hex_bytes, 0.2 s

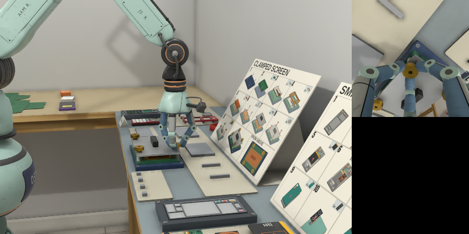R -3 350 1138, 0 100 0, -95 0 -32, 21, tips 0 -18 146, 16 9 146, -16 8 147. Base. Camera 410, 0 24 97, 100 1 0

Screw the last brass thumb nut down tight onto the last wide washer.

80A8027FF7FF7FD4FED7F80079881B88384282977284E834800800800
